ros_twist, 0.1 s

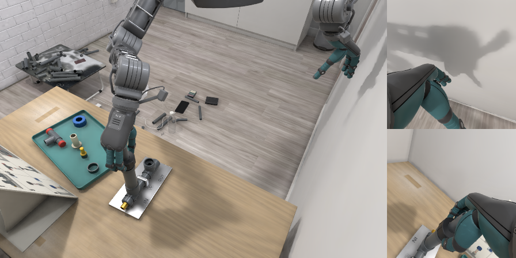R 610 -522 198, 0 0 -100, 78 -62 0, 40, tips 15 20 124, 24 74 125, 7 75 125, -10 41 57. L 556 128 317, -3 -6 -100, -8 -100 6, 96, tips 15 12 123, 21 -106 124, 4 -106 125, -13 -107 122. Base. Camera 1078 -514 766, -66 25 -71, 31 95 5

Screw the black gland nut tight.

right_twist: {linear: {x: 0.000, y: 0.000, z: 0.000}, angular: {x: -0.02, y: -0.02, z: -2.09}}
right_gripper: {position: 0.025}
right_thumb: {thumb_x: 0.000, thumb_y: 0.000, thumb_z: 0.000}
right_index: {index_x: 0.000, index_y: 0.000, index_z: 0.000}
right_middle: {middle_x: 0.000, middle_y: 0.000, middle_z: 0.000}
right_ring: {ring_x: 0.000, ring_y: 0.000, ring_z: 0.000}
left_twist: {linear: {x: 0.000, y: 0.000, z: 0.000}, angular: {x: 0.00, y: 0.00, z: 0.00}}
left_gripper: {position: 0.096}
left_thumb: {thumb_x: 0.000, thumb_y: 0.000, thumb_z: 0.000}
left_index: {index_x: 0.000, index_y: 0.000, index_z: 0.000}
left_middle: {middle_x: 0.000, middle_y: 0.000, middle_z: 0.000}
left_ring: {ring_x: 0.000, ring_y: 0.000, ring_z: 0.000}
cmd_vel: {linear: {x: 0.000, y: 0.000}, angular: {z: 0.00}}
